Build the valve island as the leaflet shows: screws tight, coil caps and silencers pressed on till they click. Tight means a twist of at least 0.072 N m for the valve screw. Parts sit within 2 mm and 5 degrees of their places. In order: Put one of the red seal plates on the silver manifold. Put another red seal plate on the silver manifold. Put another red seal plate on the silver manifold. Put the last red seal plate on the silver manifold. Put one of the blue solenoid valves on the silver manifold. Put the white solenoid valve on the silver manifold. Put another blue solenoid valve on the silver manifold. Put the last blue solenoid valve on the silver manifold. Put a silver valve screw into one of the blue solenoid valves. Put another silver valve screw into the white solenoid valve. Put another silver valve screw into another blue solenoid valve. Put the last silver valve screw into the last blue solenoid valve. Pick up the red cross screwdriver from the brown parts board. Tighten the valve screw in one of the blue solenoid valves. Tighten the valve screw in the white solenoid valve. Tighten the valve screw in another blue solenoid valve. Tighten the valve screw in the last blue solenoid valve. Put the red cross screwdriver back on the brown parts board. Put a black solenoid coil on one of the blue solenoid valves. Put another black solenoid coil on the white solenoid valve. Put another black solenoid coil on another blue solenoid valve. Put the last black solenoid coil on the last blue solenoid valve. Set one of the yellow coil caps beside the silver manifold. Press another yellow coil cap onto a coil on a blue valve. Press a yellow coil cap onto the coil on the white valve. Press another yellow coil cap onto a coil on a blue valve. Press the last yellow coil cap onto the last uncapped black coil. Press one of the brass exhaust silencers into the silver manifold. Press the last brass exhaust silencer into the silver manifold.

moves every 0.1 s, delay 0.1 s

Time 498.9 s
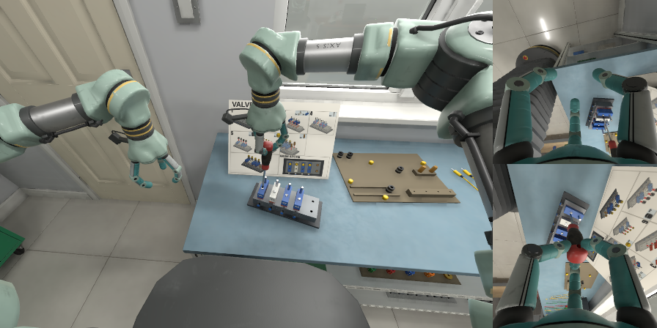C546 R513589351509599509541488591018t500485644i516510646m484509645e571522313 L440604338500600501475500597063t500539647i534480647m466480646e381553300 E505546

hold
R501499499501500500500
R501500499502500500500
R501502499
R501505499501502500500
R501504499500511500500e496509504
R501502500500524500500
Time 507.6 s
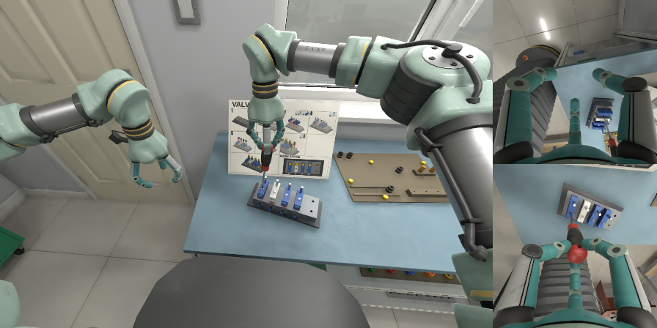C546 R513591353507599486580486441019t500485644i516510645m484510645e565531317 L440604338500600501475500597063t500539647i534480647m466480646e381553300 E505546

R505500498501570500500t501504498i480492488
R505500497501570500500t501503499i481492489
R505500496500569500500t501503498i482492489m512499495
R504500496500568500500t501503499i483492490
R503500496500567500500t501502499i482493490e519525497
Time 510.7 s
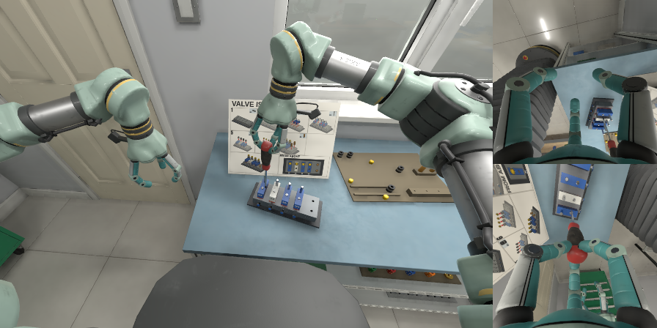C546 R515589352489599492451488414016t500486644i513509644m483509645e579542316 L440603338500600501475500597063t500539647i534480647m466480646e380553300 E505546

R499498501500431500500m518495491
R498498500501430500500t501506497i482494490m519495491
R498498500501430500500t501506497m518496491
R498498500500429500500t501505498i483495491m517496492e477486501
R498498498500429500500
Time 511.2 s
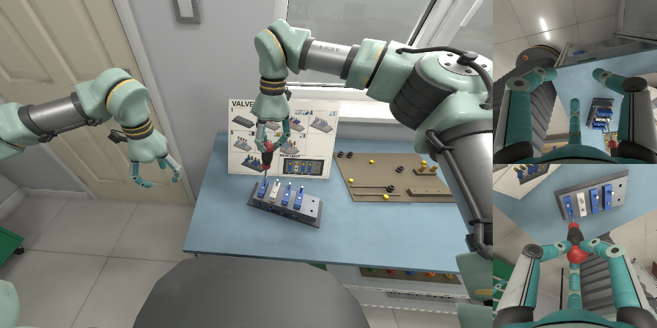C546 R514589353502599487554488417015t500486644i513509644m484509645e570533317 L440603337500600501475500597063t500539647i534480647m466480646e380553300 E505546

R498498498500429500500
R498499497500429500500t500504498i484496492m517497493
R498498496500430500500i486497493m516497493
R498498495500430500500t500503498
R499498495500430500500i487497494m515497494
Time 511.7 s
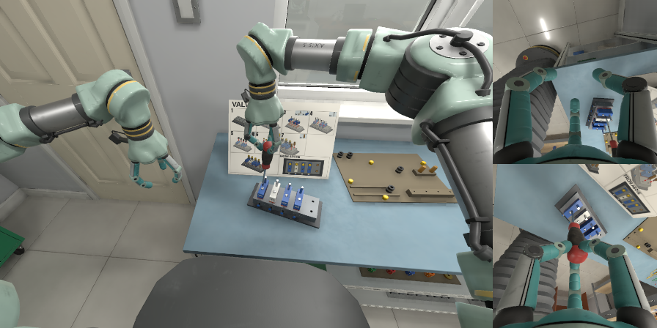C546 R513589352513599495599488512016t500486644i513509644m483509645e564527316 L440604337500600500475500597063t500539647i534480647m466480646e381553300 E505546

R501499495500430500500t500502499e508494497
R501499496500438500500t500503499i485496493m516497493e510498498
R501499496500451500500m518496491
R501498497500469500500m516497492
Ri487497494m515498493
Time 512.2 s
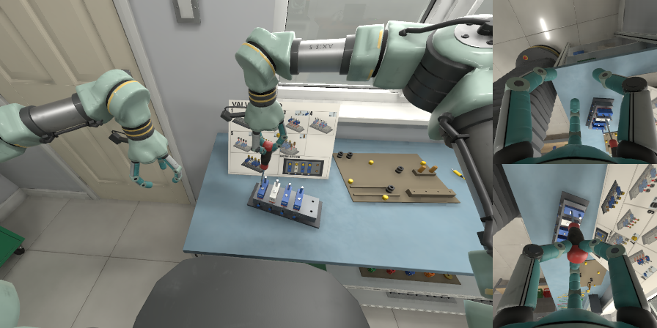C546 R513590351512599508547488587016t500486644i513509644m484509645e568523314 L440604338500600501475500597063t500539647i534480647m466480646e380553300 E505546

Rt500502499
Ri488498495m514498494
Rt500501499i489498495
Rm513498494
Rt500508496i481493489m522494488
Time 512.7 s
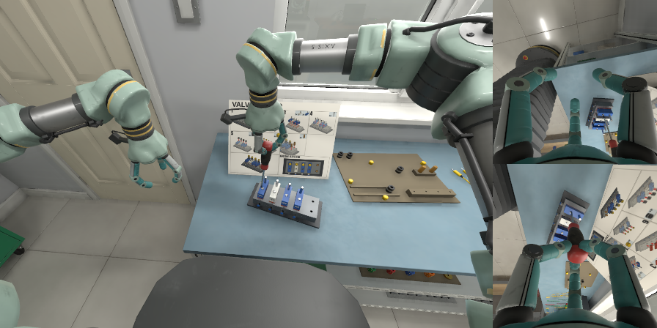C546 R513590351511599508541488590016t500486644i513509644m484509645e569523314 L440604338500600501475500597063t500539647i534480647m466480646e381553300 E505546

Rt500512494i477491486m526491485
Ri476491485m526491484
hold
hold
R501499497502499499500m525492485
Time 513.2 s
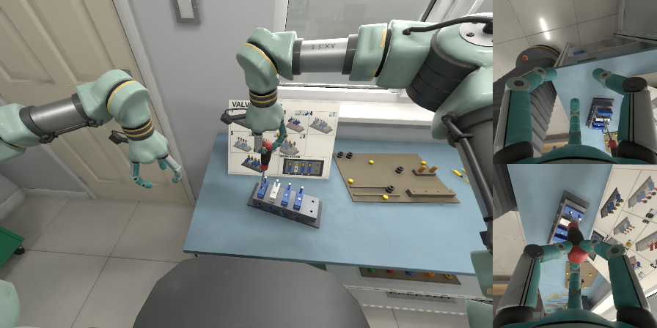C546 R513590351511599508541488590014t500488643i513509644m485509645e569523314 L440604338500600501475500597063t500539647i534480647m466480646e380553300 E505546

R501498496504499498500
R501498496504500498500t500509495
hold
hold
hold
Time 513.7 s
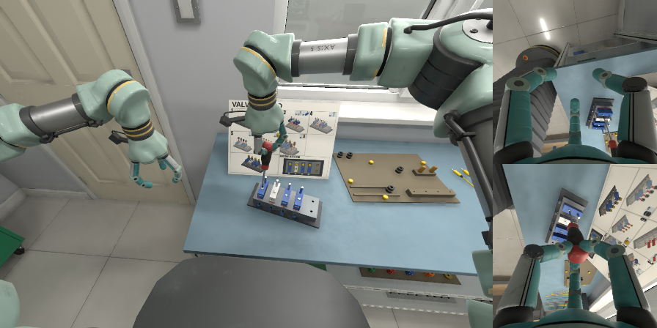C546 R513589351513598512541483590014t500488643i513509644m485509645e569522314 L440604338500600501475500597063t500539647i534480647m466480646e381553300 E505546

R501499498
R501499498501500499500
R501502498
R501504498501501500500
R500504499500511500500
R500501500500523500500
R499500501500540500500
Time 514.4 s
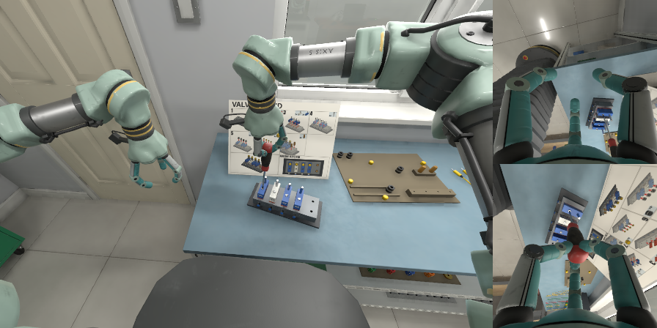C546 R513591351514598513544482588014t500488643i513509644m485509645e568523314 L440604338500600501475500597063t500539647i534480647m466480646e381553300 E505546

R499500502500553500500
R500500503500562500500
R501500504500564500500i476492485
R502500504500564500500
R503500503500564500500t500508496e493518506
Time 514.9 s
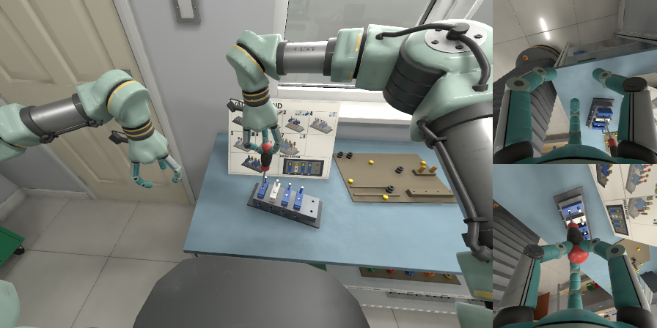C546 R512591352519598498594482530014t500488643i513509644m485509645e561525316 L440604338500600501475500597063t500539647i534480647m466480646e381553300 E505546

R504500502500564500500
R505500502501563500500
R505500501501558500500
R505500501500549500500
R504500500500531501500
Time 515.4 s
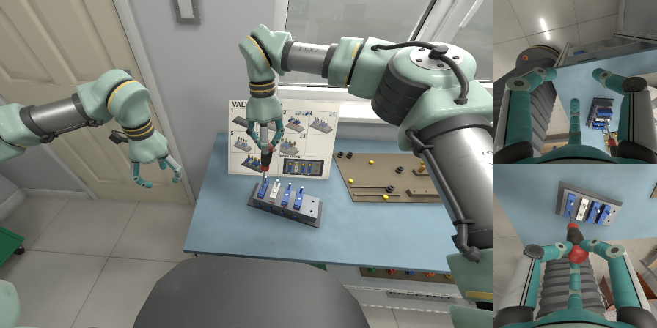C546 R513591353510598483576482438014t500488643i513509644m485509644e562531317 L440604338500600501475500597063t500539647i534480647m466480646e381553300 E505546

R502500499500514500500
hold
hold
hold
R503500499501511500500
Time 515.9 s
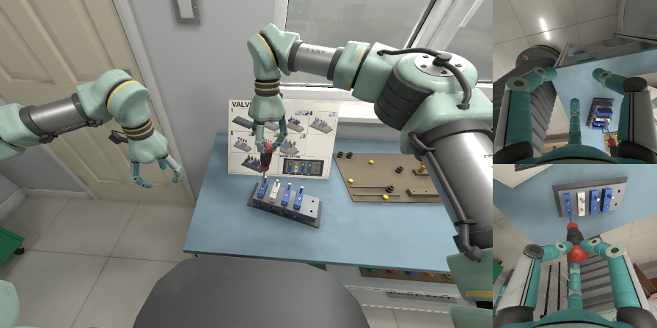C546 R513591353505598481556482419014t500488643i513509644m485509644e564533318 L440604338500600501475500597063t500539647i534480647m466480646e380553300 E505546

R504500499501523501500
R506500499500535501500m526492484
R506500498500541501500t500507496i475492485
R506500498500545500500
R505500497500547500500e521521499
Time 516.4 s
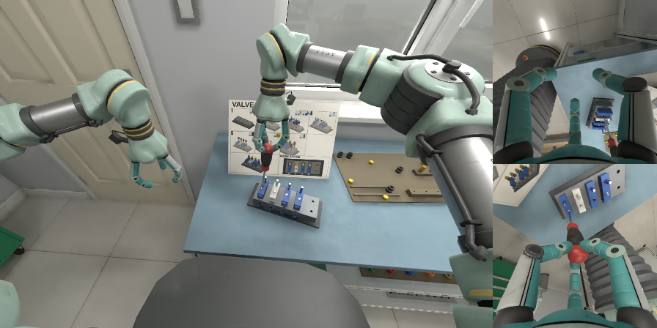C546 R514591354498598481529482406014t500488643i513509644m485509644e569536318 L440604338500600501475500597063t500539647i534480647m466480646e381553300 E505546

R505500497500547500500
R505500496500548500500
R505500496500547500500
R504500495500547500500
R503500495500547500500
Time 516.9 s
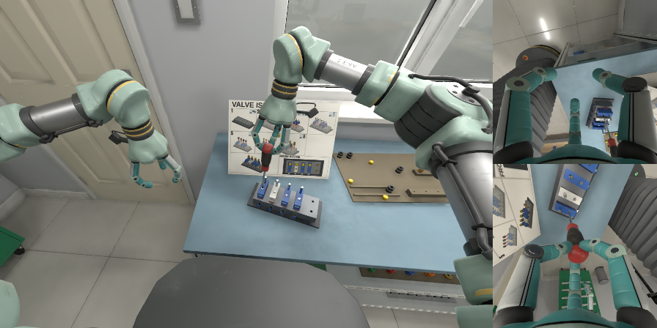C546 R515591353486598487458482411014t500488643i513509644m485509644e579545317 L440604338500600501475500597063t500539647i534480647m466480646e380553300 E505546

R502500495500547500500
R502500494500547500500
R502500494500547500500
R501500494500548500500i475493485
R500500494500548500500e499514501 Le501500502
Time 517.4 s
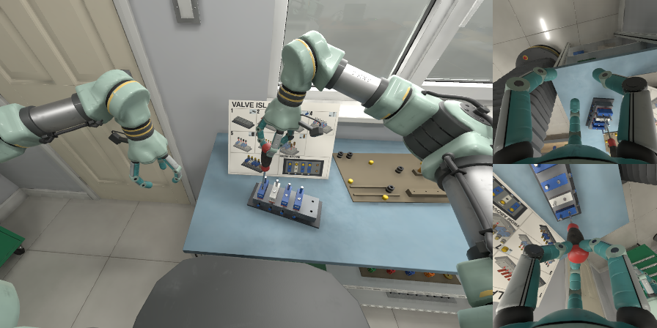C546 R516591351481598501406482470014t500488643i514508644m485509644e586551315 L440604338500600501475500597063t500539647i534480647m466480646e380553300 E505546

R499500495500547500500i475494486e495513502 Le501500502
R499500495500546500500t500507497i475495486
R498499496500542500500m524490485
R498499496500535500500
R499500497500522500500t500507496i474497485
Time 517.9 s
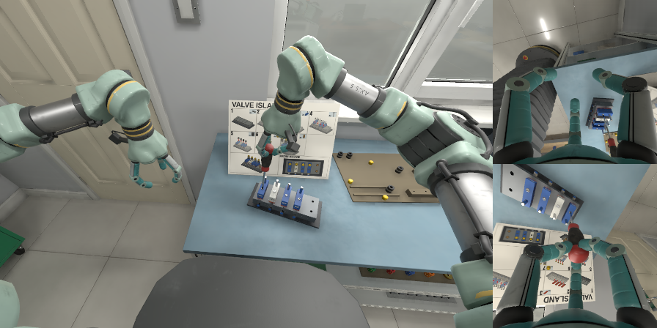C546 R516591350486598513410482539015t500488644i515507644m486511644e585556315 L440604338500600501475500597063t500539647i534480647m466480646e380553300 E505546

Rm523488485
Rm522487485
Ri473498486
R501499499
Ri473497485
